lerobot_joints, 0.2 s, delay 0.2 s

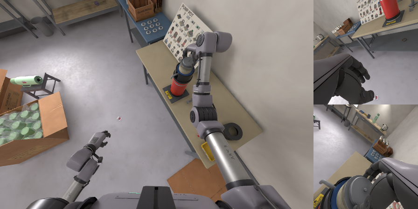R joints 52 -4 71 14 -89 -23, 699 -186 409, 1 0 -100, 87 49 1, 65, tips 15 5 124, 24 85 125, 5 85 125, -12 43 56, -28 40 50. L joints -53 35 131 7 -38 22, 230 340 173, 0 0 -100, -99 15 0, 26, tips 15 -26 124, 22 -67 125, 5 -68 125, -11 -40 66, -27 -38 60. Torso joints 558. Base. Camera 215 1 924, 35 1 -94, 2 -100 0
{"right_j1.pos": 52.0, "right_j2.pos": -3.9, "right_j3.pos": 71.5, "right_j4.pos": 13.5, "right_j5.pos": -89.4, "right_j6.pos": -22.7, "right_grip.pos": 68, "right_thumb_x.pos": 15.4, "right_thumb_y.pos": 5.3, "right_thumb_z.pos": 124.2, "right_index_x.pos": 24.0, "right_index_y.pos": 85.1, "right_index_z.pos": 125.2, "right_middle_x.pos": 5.0, "right_middle_y.pos": 85.5, "right_middle_z.pos": 125.3, "right_ring_x.pos": -11.8, "right_ring_y.pos": 43.2, "right_ring_z.pos": 55.6, "right_little_x.pos": -27.8, "right_little_y.pos": 40.2, "right_little_z.pos": 50.3, "left_j1.pos": -53.3, "left_j2.pos": 34.7, "left_j3.pos": 131.1, "left_j4.pos": 6.8, "left_j5.pos": -38.2, "left_j6.pos": 22.4, "left_grip.pos": 27, "left_thumb_x.pos": 15.0, "left_thumb_y.pos": -26.2, "left_thumb_z.pos": 124.3, "left_index_x.pos": 22.3, "left_index_y.pos": -67.5, "left_index_z.pos": 125.4, "left_middle_x.pos": 5.0, "left_middle_y.pos": -67.5, "left_middle_z.pos": 124.8, "left_ring_x.pos": -11.3, "left_ring_y.pos": -39.8, "left_ring_z.pos": 66.0, "left_little_x.pos": -27.0, "left_little_y.pos": -37.7, "left_little_z.pos": 59.6, "t1.pos": 557.9, "forward.pos": 0.0, "left.pos": 0.0, "turn_left.pos": 0.0}

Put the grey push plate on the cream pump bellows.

{"right_j1.pos": 51.3, "right_j2.pos": -4.4, "right_j3.pos": 71.6, "right_j4.pos": 12.6, "right_j5.pos": -88.9, "right_j6.pos": -22.9, "right_grip.pos": 52, "right_thumb_x.pos": 17.8, "right_thumb_y.pos": 25.4, "right_thumb_z.pos": 123.2, "right_index_x.pos": 23.0, "right_index_y.pos": 74.7, "right_index_z.pos": 125.2, "right_middle_x.pos": 5.0, "right_middle_y.pos": 76.3, "right_middle_z.pos": 124.0, "right_ring_x.pos": -11.7, "right_ring_y.pos": 43.3, "right_ring_z.pos": 55.6, "right_little_x.pos": -27.5, "right_little_y.pos": 40.2, "right_little_z.pos": 50.3, "left_j1.pos": -53.3, "left_j2.pos": 34.7, "left_j3.pos": 131.1, "left_j4.pos": 6.8, "left_j5.pos": -38.2, "left_j6.pos": 22.5, "left_grip.pos": 27, "left_thumb_x.pos": 15.2, "left_thumb_y.pos": -26.8, "left_thumb_z.pos": 124.4, "left_index_x.pos": 22.5, "left_index_y.pos": -67.5, "left_index_z.pos": 125.4, "left_middle_x.pos": 5.0, "left_middle_y.pos": -67.6, "left_middle_z.pos": 124.7, "left_ring_x.pos": -11.3, "left_ring_y.pos": -39.8, "left_ring_z.pos": 66.1, "left_little_x.pos": -27.1, "left_little_y.pos": -37.6, "left_little_z.pos": 59.7, "t1.pos": 557.9, "forward.pos": -0.1, "left.pos": 0.2, "turn_left.pos": 0.0}
